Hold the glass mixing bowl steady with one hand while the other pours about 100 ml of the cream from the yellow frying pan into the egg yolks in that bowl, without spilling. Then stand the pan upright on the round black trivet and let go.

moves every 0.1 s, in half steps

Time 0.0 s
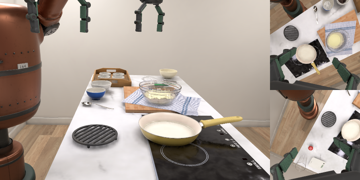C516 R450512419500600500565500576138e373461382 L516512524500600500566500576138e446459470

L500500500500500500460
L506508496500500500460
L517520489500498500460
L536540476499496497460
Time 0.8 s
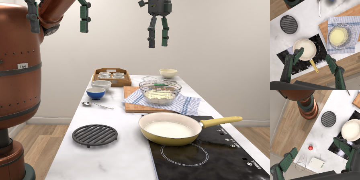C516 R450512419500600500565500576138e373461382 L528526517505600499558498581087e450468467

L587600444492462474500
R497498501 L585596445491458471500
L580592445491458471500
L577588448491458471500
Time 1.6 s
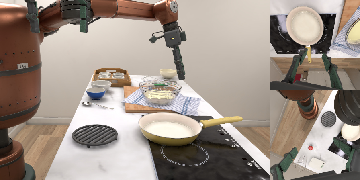C516 R450511419500600500565500576138e373461382 L552554501533594499517495598063e451492459

L585594445492458470500e493582483
L587600444491460471500
L590602442492464474500
L589604446495470479500
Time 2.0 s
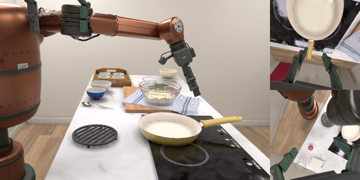C516 R450512419500600500565500576138e373461382 L566569492545589504496498600063e452504458

L587604452495480483500
L574596464498488489500
L558580478
L539554490498498495500
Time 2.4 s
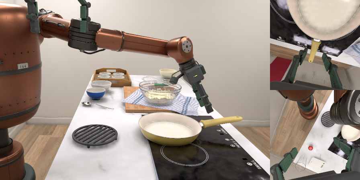C516 R450512419500600500565500576138e373461382 L577583487549587507488499599063e457515461

L521530495
hold
hold
hold
L502502501
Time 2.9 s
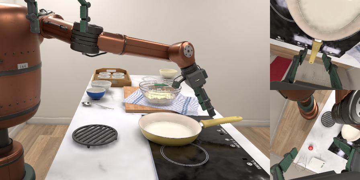C516 R450512419500600500565500576138e373461382 L578586486550587506489500599063e459518463

L508514503
L516528503
L526546505
L532558505
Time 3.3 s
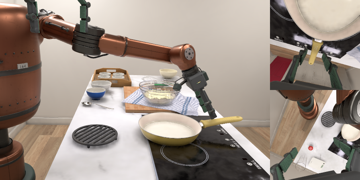C516 R450512419500600500565500576138e373461382 L580589487550587506489500599063e460519465

L534560505
L530554504
L527544503
L520536503
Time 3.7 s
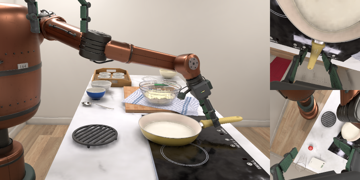C516 R450512420500600500565500576138e373461382 L585598487549587506488500599063e465525470

L515524501
hold
hold
L500500500500500500460
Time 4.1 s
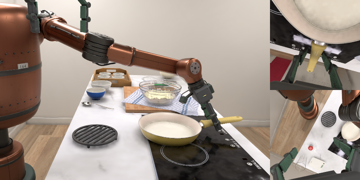C516 R450512420500600500565500576138e373461382 L587601488550587506488500599063e467527473

L498498499500500500460
L498498499500500500460
L500498500500500500460
L500498500500500500460
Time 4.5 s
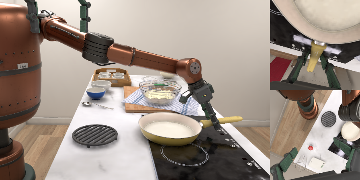C516 R450512419500600500565500576138e373461382 L587601488550587506488500599040e467527473

L500498500500500500460
hold
hold
hold
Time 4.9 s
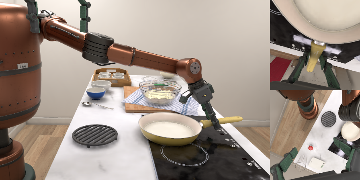C516 R450512419500600500565500576138e373461382 L587601488550587506488500599037e467527473

hold
hold
hold
hold
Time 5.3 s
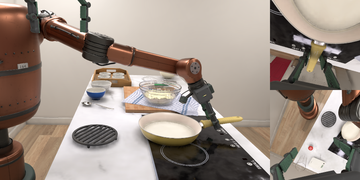C516 R450512419500600500565500576138e373461382 L587601488550587506488500599036e467527473

hold
L500498494500504500500
L501498485500508500500
L501498473500516500500
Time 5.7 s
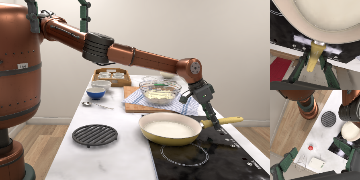C516 R450512419500600500565500576138e373461382 L588601486550587505490500600036e467527473

L500498462500522500500
L499496449500530500500
L498496440500536500500
L493496434500540500500
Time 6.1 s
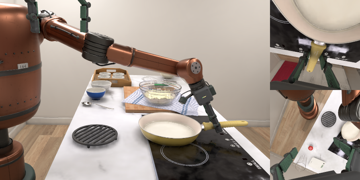C516 R450512419500600500565500576138e373461382 L587601479550587497506500600036e467527473

L490496431500542500500
L486496430500544500500
L482496430500544500500
L477496431500544500500
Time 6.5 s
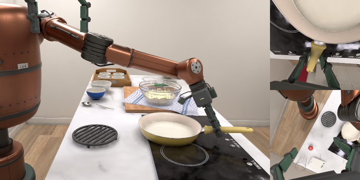C516 R450512419500600500565500576138e373461382 L586601468548587486529500596036e466527472

L474496434500542500500
L470496434500542500500
L467496436500542500500
L462498438500544500500
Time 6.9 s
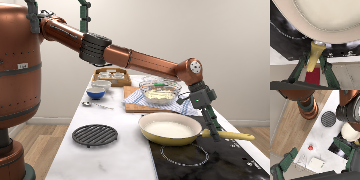C516 R450512419500600500565500576138e373461382 L581601458543587475550500587036e465527471

L460498439500544500500
L456498443500544500500
L453498446500542500500
L450498449500542500500
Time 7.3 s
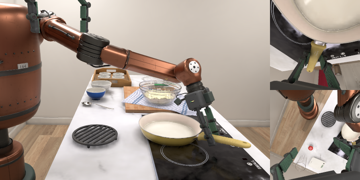C516 R450512419500600500565500576138e373461382 L575601450536587466569500573036e463527469

L447498452500542500500
L442498452500544500500
L441498456500544500500
L437498461500544500500
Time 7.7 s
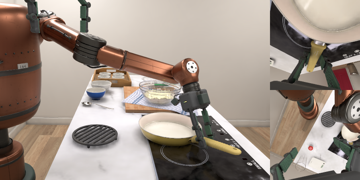C516 R450512419500600500565500576138e373461382 L566601442528587458583500555036e460528467

L436498465500542500500
L435498469500542500500
L433498473500542500500
L433498474500544500500
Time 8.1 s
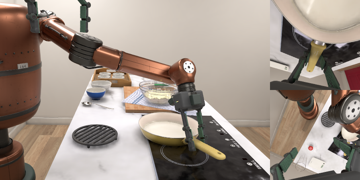C516 R450512419500600500565500576138e373461382 L557601438517587453594500535036e457528464

L431498478500544500500
L429498484500542500500
L429498486500542500500
L427498492500542500500
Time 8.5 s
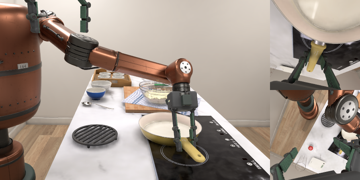C516 R450512419500600500565500576138e373461382 L546601435506587450599500512036e454528462

L427498496500544500500
L426498500500544500500
L427498502500544500500
L430498507500542500500
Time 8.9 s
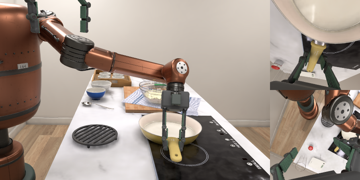C516 R450512419500600500565500576138e373461382 L535601435495587450599500489036e451529459

L431498510500542500500
L438498514500538500500
L444498514500534500500
L456498512500526500500
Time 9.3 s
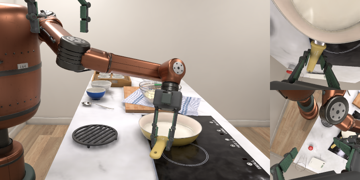C516 R450512419500600500565500576138e373461382 L526601437485587452595500469036e448531458

L466498512500520500527
hold
hold
L495500502
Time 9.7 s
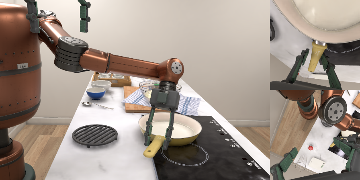C516 R450512419500600500565500576138e373461382 L523601438482587453593500463055e446531457

hold
hold
hold
hold
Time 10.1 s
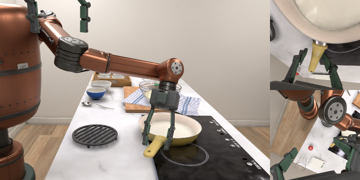C516 R450512419500600500565500576138e373461382 L522601438482587453593500463064e446531457

hold
L502480505
L504454512
L508418520e510454495
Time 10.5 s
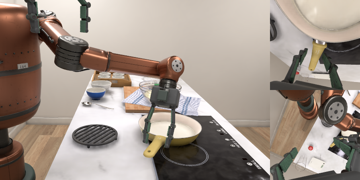C516 R450512419500600500565500576138e373461382 L523598439482587453593500463064e447530457

L511390529e515418493
L513378547501494503500e520388496
L517380567504488506500e528372505
L517404597506482508500e533386516
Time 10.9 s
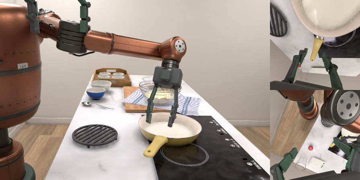C516 R450511419500600500565500576138e373461382 L525580446483587453594501467064e449516456

R502502501500500500460 L521434622507476509500e543410528
R509514503501502496460 L522462639509472511500e548424538
R523530506505502491460 L523476646511470512480e551444543
R539554509511506481460 L522482650511466512500e555458549
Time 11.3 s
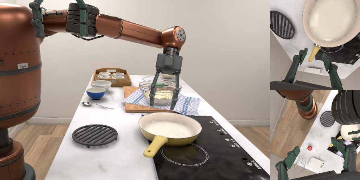C516 R452514420502600501566497575120e373462382 L529573466485588455598507481061e456503461

R553574512518508472460 L520486651512464513500e553472550
R561584515523510465460 L522484651512460513500e554458557
R564588516526512460460 L522486651514460513500e555460561
R562584515527512459460 L522486651514458515500
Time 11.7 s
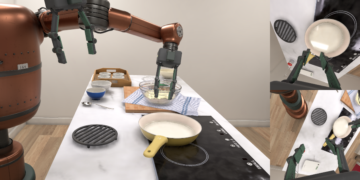C516 R461527422519597511568478570084e372470376 L532571489488590457599514502044e464498469

R561578515528512457460 L521486653514456515500
R556574515526512456466 L522486651514454515500
R554572515526512456500 L521486653514454515500e553480578
R552568514528512457500 L523486652514454513500e553468586
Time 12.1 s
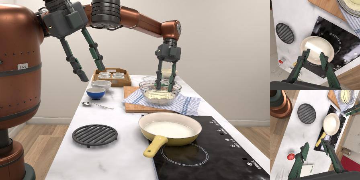C516 R470538424541588522564455562048e368482368 L536569512490592461594521526044e473495480

R552566514528512457500 L523486652514454513500e548472587
R550566513528512457500 L522486651514454513500
R550566513528512457500 L522486651516452516500
R549566511528514457500 L522486651516454516500
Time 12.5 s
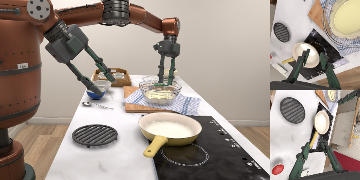C516 R478548426561573530556434550045e364494362 L540567535492594465583525550044e481492493

R549566511528514457500 L522486651514454515500
R551568511528512457500 L521486653514456513500
R551568511528512457500 L521486653512456513500
R552572514526512456500 L521486653513458511500e528490622
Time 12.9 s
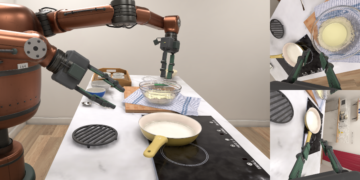C516 R486559427577554534542417536045e362508360 L543565558492595470567527569044e487494509

R552576514526512456500 L522486651513460511500e522486631
R554582516526512456500 L522486651511462510500
R554590515528512457500 L521486653511464510500
R557604511527512459500 L521486653509468510500
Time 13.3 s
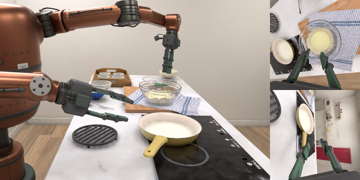C516 R495571430589530535524405522045e362531362 L547563581491596474550527583044e491494530

R558616510524512462500 L522488651510470508500
R552626509516510472500 L520502644509476505500
R543626511 L518518631505480504500
R531610509 L511534595504488501500
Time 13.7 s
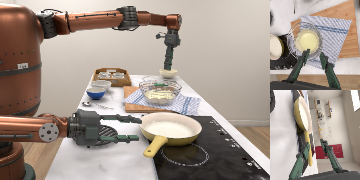C516 R503589431593514533511401512045e364555373 L550564603490597477538525589044e489499556

R519588507 L506542557
R509556503 L502534524
hold
hold
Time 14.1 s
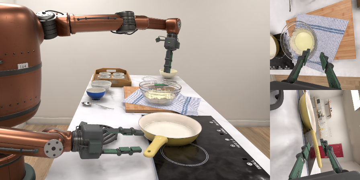C516 R505598432594513533510401512045e367559378 L551569607491597478536524590044e487504566

hold
hold
hold
L499498497
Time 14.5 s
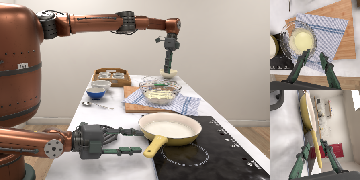C516 R505599432594513532510401512045e367559379 L551569608491597478536524590044e487504566

hold
hold
R515502505 L497516497
R530504510 L496534494
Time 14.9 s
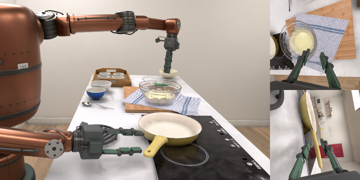C516 R505599432594513532510401512045e367559379 L550570607491597478536524590044e487504566

R551506518 L493554491
R564508522 L493566489
R565506525 L494566487
R560508521 L494562487
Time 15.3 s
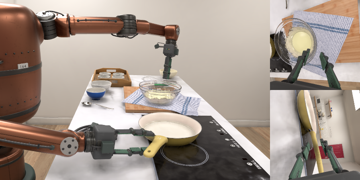C516 R515600436594513533510401512045e377556385 L550580606491597477536524590044e488508562

R553506518 L494552487
R549506517 L493542489
R543504515 L494528492
R536504512
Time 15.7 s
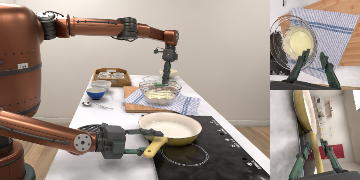C516 R522601438594513533510401512045e385553392 L549586604491597478536524590044e489511559

R525502509
hold
hold
R500498500500500500460 L498498499500500500460
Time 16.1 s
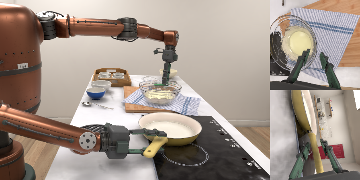C516 R525601439594513533510401512045e388552395 L549587604491597478536524590043e489512558

R500498500500500500460 L498498499500500500460
R500498500500500500460 L498498499500500500460
R498500499500500500461 L500498500500500500465
R498500499
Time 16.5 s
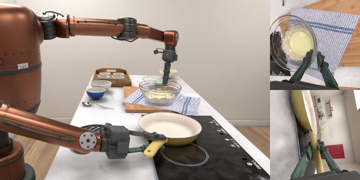C516 R525602439594514533510401512022e388552395 L549587604491597478536524590014e489511558

hold
hold
L496498499
hold
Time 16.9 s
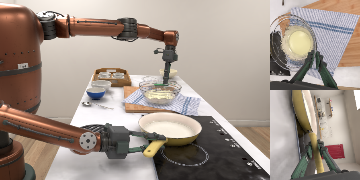C516 R525602439594514533510401512022e388552395 L549587604491597478536524590008e489512559

hold
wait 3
R498496499
R496492499
hold
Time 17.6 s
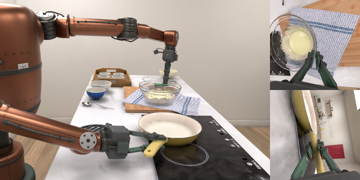C516 R525602439594514533510401513021e388552395 L549587604491597478536524590008e489511558

hold
hold
hold
R498486499503500499500
